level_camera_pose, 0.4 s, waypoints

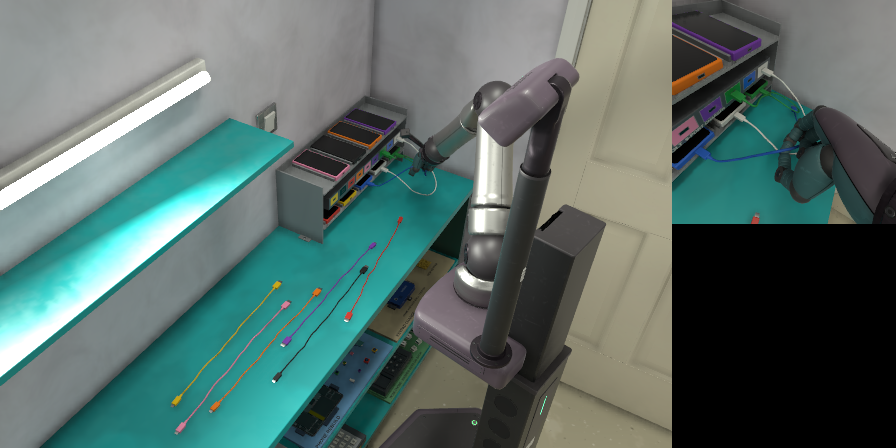R 250 1222 1718, -38 91 15, 37 0 93, 0, tips 17 41 107, 19 51 108, 7 45 64, -10 42 57, -21 41 52. Base. Camera 2165, 1 64 77, 100 -1 0
R562806679462591515537500593000t500500500i500500500m500500500r500500500l500500500 B500500500

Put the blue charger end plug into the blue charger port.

R567791681464592514537500593000t501506497i501494496l501499501
